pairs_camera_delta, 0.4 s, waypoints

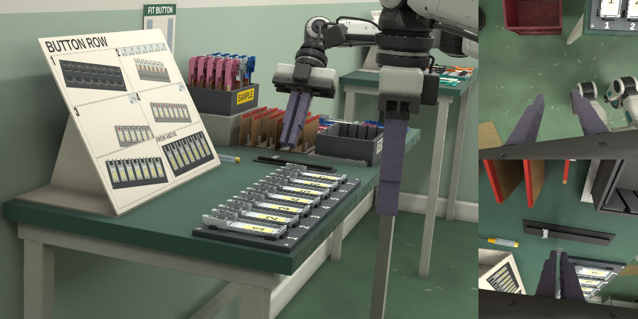R 102 -40 1647, -27 90 -34, 92 15 -36, 7. L 184 48 989, -6 97 22, 18 -21 96, 51. Base. Camera 379, 6 -97 -22

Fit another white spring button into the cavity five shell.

R: position x=-17 y=+22 z=-154 rotation rx=-0.2 ry=-0.9 rz=-0.5 grip=-1 | L: position x=+0 y=+0 z=+0 rotation rx=+0.0 ry=+0.0 rz=+0.1 | base forward=+0 left=+0 turn_left=+0.0
